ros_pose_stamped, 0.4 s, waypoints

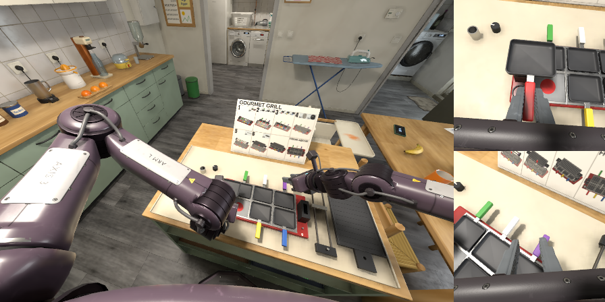R 496 -233 142, 58 27 -77, 42 -91 0, 30. L 382 25 138, 59 -13 -80, -22 -98 0, 15. Base. Head 3 46. Camera 137 3 665, 69 4 -72, 5 -100 0
right_pose: {position: {x: 0.4955, y: -0.2334, z: 0.1418}, orientation: {x: -0.917, y: -0.203, z: -0.334, w: 0.075}}
right_gripper: {position: 0.0299}
left_pose: {position: {x: 0.3815, y: 0.0251, z: 0.1384}, orientation: {x: 0.943, y: -0.103, z: 0.314, w: 0.034}}
left_gripper: {position: 0.0149}
base: {forward: 0.0000, left: 0.0000, turn_left: 0.000}
head: {pan: 0.052, tilt: 0.804}

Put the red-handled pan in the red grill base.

right_pose: {position: {x: 0.4949, y: -0.2340, z: 0.1436}, orientation: {x: -0.917, y: -0.204, z: -0.335, w: 0.075}}
left_pose: {position: {x: 0.3444, y: -0.0180, z: 0.0922}, orientation: {x: 0.945, y: -0.105, z: 0.309, w: 0.032}}
left_gripper: {position: 0.0000}
head: {pan: 0.053, tilt: 0.804}
